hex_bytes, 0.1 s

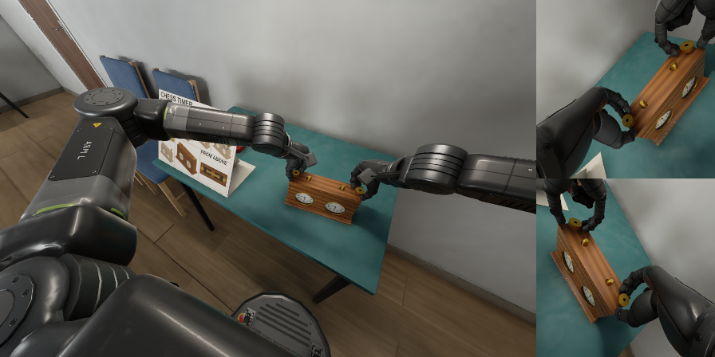R 258 427 313, 1 100 0, -9 1 100, 31, tips 15 24 124, 24 69 126, 6 70 125, -10 41 66, -21 40 59. L 77 426 386, 0 100 -1, -69 0 -73, 31, tips 15 -24 124, 24 -70 125, 6 -70 125, -10 -41 66, -21 -39 59. Base. Camera 1347, -2 76 65, 100 3 0

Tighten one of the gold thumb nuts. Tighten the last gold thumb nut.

7F97F67FE809802695AE98008008008008008008008008008008008008008008007FB7F47FE8157F367CADF800800800800800800800800800800800800800800800800800800
